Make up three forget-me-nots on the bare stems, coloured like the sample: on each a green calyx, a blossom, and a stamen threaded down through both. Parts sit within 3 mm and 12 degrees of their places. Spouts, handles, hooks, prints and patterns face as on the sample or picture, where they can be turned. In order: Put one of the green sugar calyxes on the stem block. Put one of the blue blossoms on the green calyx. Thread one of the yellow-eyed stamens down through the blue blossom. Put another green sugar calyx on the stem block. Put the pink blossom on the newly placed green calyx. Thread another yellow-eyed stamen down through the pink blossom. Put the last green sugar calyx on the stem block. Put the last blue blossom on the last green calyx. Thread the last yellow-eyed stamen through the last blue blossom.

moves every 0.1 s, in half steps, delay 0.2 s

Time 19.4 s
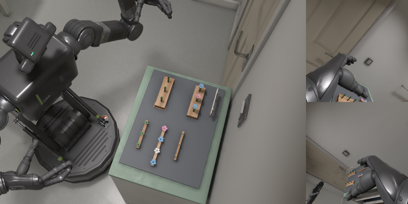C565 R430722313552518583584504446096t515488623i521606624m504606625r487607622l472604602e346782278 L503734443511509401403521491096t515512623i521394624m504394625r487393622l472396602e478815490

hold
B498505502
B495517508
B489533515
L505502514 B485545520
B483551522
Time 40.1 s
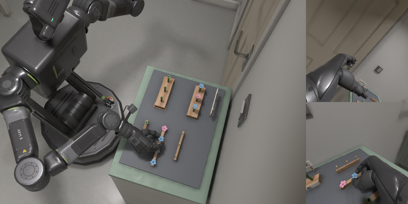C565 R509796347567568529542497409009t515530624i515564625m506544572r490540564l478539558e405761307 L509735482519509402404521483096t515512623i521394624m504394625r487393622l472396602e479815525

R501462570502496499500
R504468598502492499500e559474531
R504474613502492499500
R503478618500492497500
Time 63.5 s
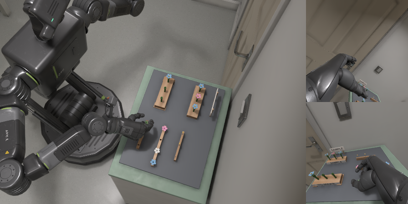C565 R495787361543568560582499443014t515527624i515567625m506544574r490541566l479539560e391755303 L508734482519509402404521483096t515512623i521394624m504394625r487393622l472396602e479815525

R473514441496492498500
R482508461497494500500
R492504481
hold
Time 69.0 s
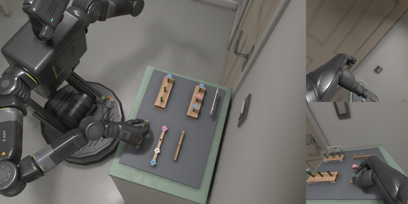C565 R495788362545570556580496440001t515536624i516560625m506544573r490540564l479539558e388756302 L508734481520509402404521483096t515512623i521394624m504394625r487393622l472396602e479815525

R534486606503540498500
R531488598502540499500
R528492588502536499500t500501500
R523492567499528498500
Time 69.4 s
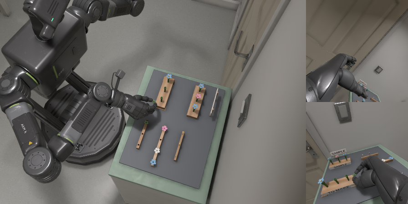C565 R503784382559568543562496422001t515536624i516560625m506544573r490540564l479539558e415752312 L509734482520509402404521483096t515512623i521394624m504394625r487393622l472396602e479815525

R514496544500518500500
R504498519500508500500
R499498506t501501500
hold
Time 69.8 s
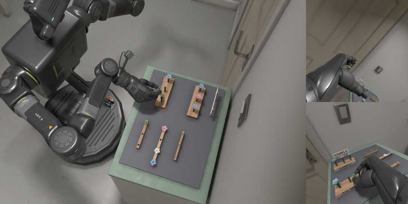C565 R508783394566568533548495413001t515536624i516560625m506544573r490540564l479539558e434750328 L509735482519509402404521483096t515512623i521394624m504394625r487393622l472396602e479814525

hold
hold
hold
hold
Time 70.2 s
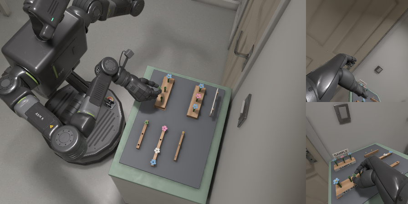C565 R508783395566568533548495413001t515536624i516560625m506544573r490540564l479539558e435750329 L508734481519509402404521483096t515512623i521394624m504394625r487393622l472396602e479814525

hold
hold
hold
R498498497
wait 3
R505498504501500502500
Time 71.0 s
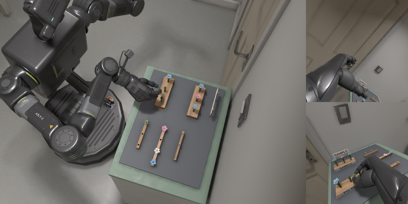C565 R508783394566568533548495413001t515536624i516560625m506544573r490540564l479539558e435750328 L509734482519509402404521483096t515512623i521394624m504394625r487393622l472396602e479814525

R515496507500500503500
R525496514499498506500
R529498516500498507500
R524502513
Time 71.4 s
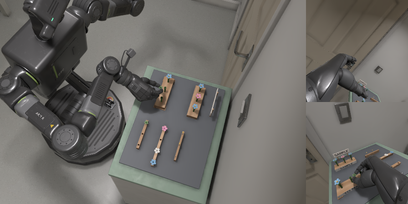C565 R510783395565569533548496413001t515536624i516560625m506544573r490540564l479539558e436750329 L508734481519509402404521483096t515512623i521394624m504394625r487393622l472396602e479815525

R512506506
R503508500
R499508498
R499506498
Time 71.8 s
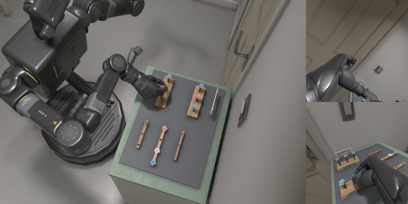C565 R514784398562571533549498413001t515536624i516560625m506544573r490540564l479539558e438749333 L509735482519509402404521483096t515512623i521394624m504394625r487393622l472396602e479815525

R497506500
hold
hold
hold
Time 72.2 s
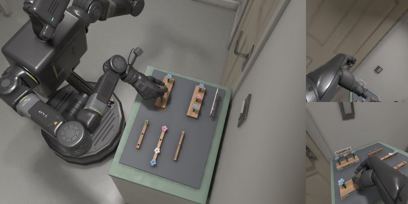C565 R514786398562571533549498413001t515536624i516560625m506544573r490540564l479539558e439750333 L508734481519509402404521483096t515512623i521394624m504394625r487393622l472396602e479814525

R497502500
R499504498
R499504498i500500501
Rt500499500i500501500
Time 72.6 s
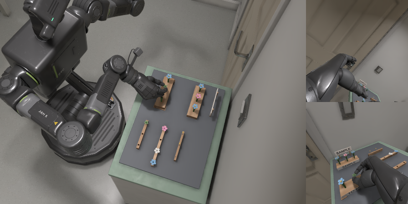C565 R514786398562571533549498413001t515536624i516560625m506544573r490540564l479539558e439751333 L508734482519509402404521483096t515512623i521394624m504394625r487393622l472396602e479814525

Rt500498500i500501500
R497498500t500497500i500502499
Rt500495500i500504500
Rt500495500m500500501r500500501l500500501
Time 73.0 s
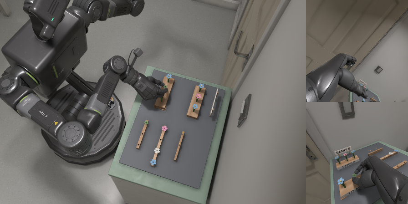C565 R514787398562571533549498413002t515535624i516560625m506544573r490540564l479539558e439751333 L509734482519509402404521483096t515512623i521394624m504394625r487393622l472396602e479814525

Ri499502501
Rm500500501r500500501
Rm500500501r500500501
hold
hold
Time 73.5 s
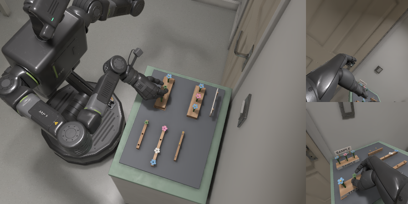C565 R514787398562571533549498413009t515529624i515564626m506544574r490540566l479539559e439751333 L509734482519509402404521483096t515512623i521394624m504394625r487393622l472396602e479814525

R491488494
R483478487500498500500t500498500i500502500
R481474467500490500500t500493500i500507500
R486482446500482500500
R492494420500472500500
R497504404500464500500
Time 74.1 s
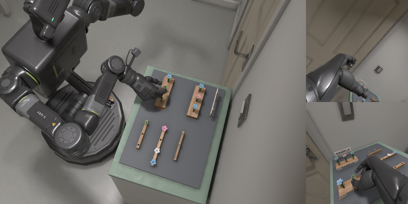C565 R512784396562571535551497414013t515527624i515566626m506544574r490540566l479539559e436750330 L509735482519509402404521483096t515512623i521394624m504394625r487393622l472396602e479814525

R500514394500460500500
R502518393500458500500
R502522400500458500500
R503522404502458499500e423508464
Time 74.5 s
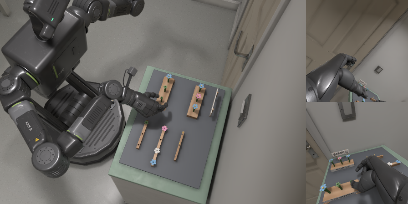C565 R511784379553571547568498427020t515523624i515571626m506544574r490540566l479539559e418753314 L508734481519509402404521483096t515512623i521394624m504394625r487393622l472396602e479814525

R502522410502460499500
R503520414500464497500
R501514433500472497500
R500512456499482498500
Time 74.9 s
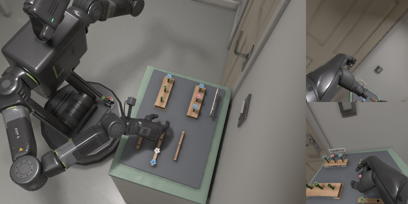C565 R511789361538571560585499448020t515523624i515571626m506544574r490540566l479539559e403756306 L509735482519509402404521483096t515512623i521394624m504394625r487393622l472396602e479815526

R498504480499490498500
hold
hold
hold
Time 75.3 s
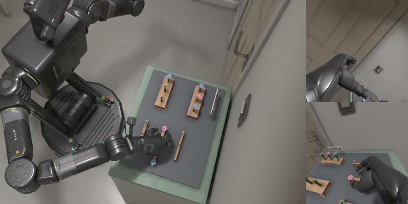C565 R511792351530570564592497460020t515523624i515571626m506544574r490540566l479539559e399758305 L509734481519509402404521483096t515512623i521394624m504394625r487393622l472396602e479815526

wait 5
R498498501
hold
hold
hold
